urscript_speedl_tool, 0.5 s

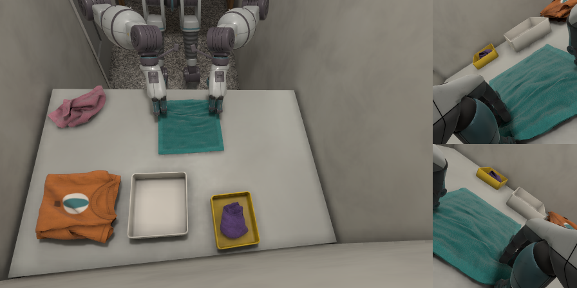R -119 799 527, 2 100 -6, 15 -6 -99, 26, tips 21 34 154, 30 81 155, 6 79 155. L 88 799 552, -1 100 -7, -14 7 99, 29, tips 21 -32 153, 30 -81 155, 6 -81 155. Base. Camera 822, 12 90 42, 99 -13 0

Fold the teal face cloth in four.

speedl(in_tool([0.000, 0.010, 0.001, 0.00, 0.00, 0.00]), a=5) # right
rq_move(243) # right
set_thumb([-0.001, 0.015, 0.000]) # right
set_index([0.000, -0.018, 0.000]) # right
set_middle([0.000, -0.019, 0.000]) # right
speedl(in_tool([0.000, -0.010, 0.001, 0.00, 0.00, 0.00]), a=5) # left
rq_move(233) # left
set_thumb([0.000, -0.013, 0.000]) # left
set_index([0.000, 0.018, 0.000]) # left
set_middle([0.000, 0.019, 0.000]) # left
set_base([0.000, 0.000, 0.000])
